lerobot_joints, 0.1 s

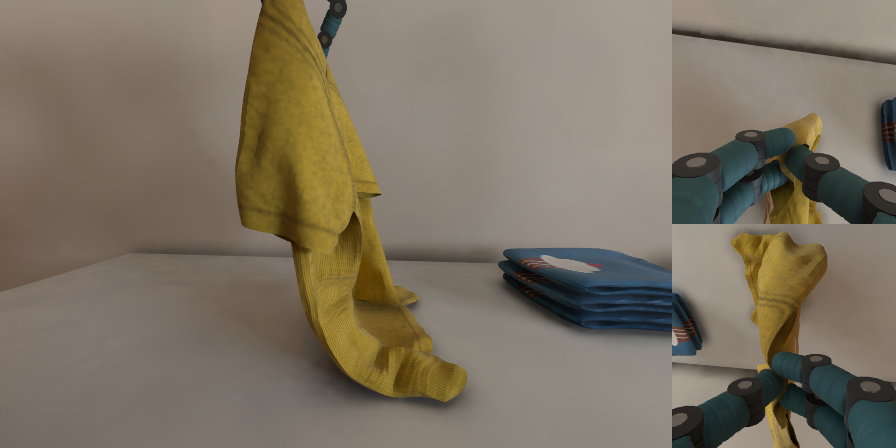R joints 154 30 -75 93 106 -105 5, 393 74 1134, 41 -16 -90, 1 98 -17, 0, tips 0 -9 144, 12 1 146, -12 3 146. L joints 137 62 -73 99 -83 87 -18, 551 75 1136, 46 -15 -88, -1 -99 17, 0, tips 0 8 145, 12 -1 146, -12 -3 146. Torso joints 392. Base. Head 6 9. Camera 189 9 977, 98 10 -15, 10 -100 0
{"right_j1.pos": 154.1, "right_j2.pos": 29.6, "right_j3.pos": -74.8, "right_j4.pos": 93.3, "right_j5.pos": 106.4, "right_j6.pos": -105.2, "right_j7.pos": 4.8, "right_grip.pos": 0, "right_thumb_x.pos": 0.0, "right_thumb_y.pos": -8.6, "right_thumb_z.pos": 144.2, "right_index_x.pos": 11.5, "right_index_y.pos": 0.9, "right_index_z.pos": 146.0, "right_middle_x.pos": -11.5, "right_middle_y.pos": 3.2, "right_middle_z.pos": 146.3, "left_j1.pos": 137.5, "left_j2.pos": 61.8, "left_j3.pos": -72.6, "left_j4.pos": 98.5, "left_j5.pos": -83.4, "left_j6.pos": 87.0, "left_j7.pos": -18.1, "left_grip.pos": 0, "left_thumb_x.pos": 0.0, "left_thumb_y.pos": 8.4, "left_thumb_z.pos": 144.7, "left_index_x.pos": 11.5, "left_index_y.pos": -1.3, "left_index_z.pos": 145.8, "left_middle_x.pos": -11.5, "left_middle_y.pos": -3.2, "left_middle_z.pos": 146.0, "t1.pos": 392.5, "forward.pos": 0.0, "left.pos": 0.0, "turn_left.pos": 0.0, "pan.pos": 5.6, "tilt.pos": 8.5}

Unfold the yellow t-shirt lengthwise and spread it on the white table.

{"right_j1.pos": 153.1, "right_j2.pos": 24.6, "right_j3.pos": -76.0, "right_j4.pos": 89.0, "right_j5.pos": 105.8, "right_j6.pos": -104.8, "right_j7.pos": 4.8, "right_grip.pos": 0, "right_thumb_x.pos": 0.0, "right_thumb_y.pos": 13.6, "right_thumb_z.pos": 131.5, "right_index_x.pos": 11.5, "right_index_y.pos": -15.9, "right_index_z.pos": 136.1, "right_middle_x.pos": -11.5, "right_middle_y.pos": -15.8, "right_middle_z.pos": 135.6, "left_j1.pos": 134.2, "left_j2.pos": 65.8, "left_j3.pos": -72.4, "left_j4.pos": 101.1, "left_j5.pos": -82.6, "left_j6.pos": 84.7, "left_j7.pos": -20.1, "left_grip.pos": 0, "left_thumb_x.pos": 0.0, "left_thumb_y.pos": -14.9, "left_thumb_z.pos": 131.0, "left_index_x.pos": 11.5, "left_index_y.pos": 16.0, "left_index_z.pos": 136.2, "left_middle_x.pos": -11.5, "left_middle_y.pos": 14.7, "left_middle_z.pos": 136.1, "t1.pos": 393.4, "forward.pos": 0.0, "left.pos": 0.2, "turn_left.pos": 0.0, "pan.pos": 5.6, "tilt.pos": 8.6}
